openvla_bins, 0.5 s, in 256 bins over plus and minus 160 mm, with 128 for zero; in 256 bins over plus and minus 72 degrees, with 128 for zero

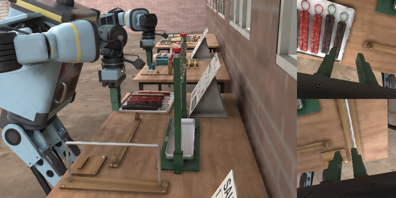R -99 20 1002, 4 96 29, -15 29 -95, 20. L 7 -189 1673, 4 95 30, -16 30 -94, 40. Base. Camera 576, -4 -96 -29

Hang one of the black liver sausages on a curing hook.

128 128 128 128 128 128 47 128 128 128 128 128 128 93 127 83 128
